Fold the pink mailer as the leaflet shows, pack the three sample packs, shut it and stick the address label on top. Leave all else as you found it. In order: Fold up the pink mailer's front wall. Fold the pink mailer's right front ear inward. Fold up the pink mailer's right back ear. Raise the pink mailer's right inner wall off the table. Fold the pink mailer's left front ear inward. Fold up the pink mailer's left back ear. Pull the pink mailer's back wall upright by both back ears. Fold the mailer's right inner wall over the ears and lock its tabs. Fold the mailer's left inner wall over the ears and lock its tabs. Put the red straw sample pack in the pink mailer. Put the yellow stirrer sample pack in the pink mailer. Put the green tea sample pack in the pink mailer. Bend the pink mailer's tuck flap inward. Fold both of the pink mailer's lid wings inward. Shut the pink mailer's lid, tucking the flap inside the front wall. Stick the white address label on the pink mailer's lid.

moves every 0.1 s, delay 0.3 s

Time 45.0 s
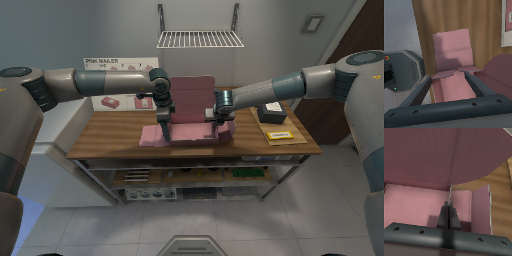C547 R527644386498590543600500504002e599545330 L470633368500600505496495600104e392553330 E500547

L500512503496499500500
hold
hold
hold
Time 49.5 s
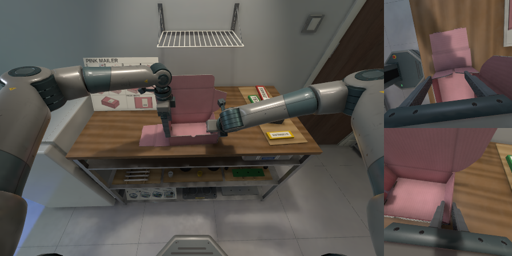C547 R527642375495583556600502506017e608553327 L470633372501600496496504600103e397554332 E500547

hold
hold
hold
hold
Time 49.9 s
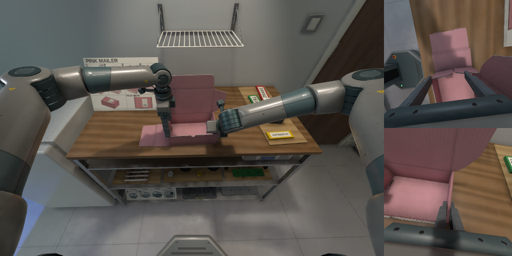C547 R528642375496582556600500506009e607553328 L469633372501600496496504600103e396554332 E500547

hold
hold
hold
L505486500502503500500
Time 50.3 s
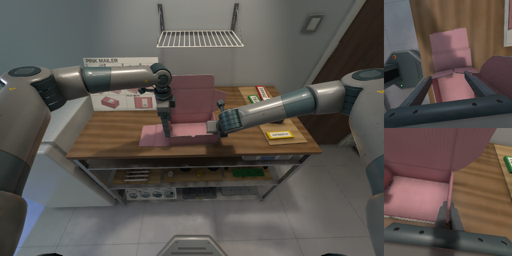C547 R528642375497582557600500506008e607553328 L469633372501600496496504600103e396554332 E500547

L511466501503508499500
L528458502507521496500
L542461503510535493500
L555474503512545490500
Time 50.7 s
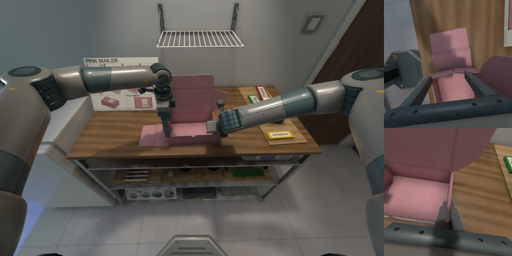C547 R528643375497582557600500506008e607553328 L469633372501600496496504600103e396553332 E500547

L561484505513550490460e522499508
L564490508513551489460
L564493511513552489460
L563497515513552489460
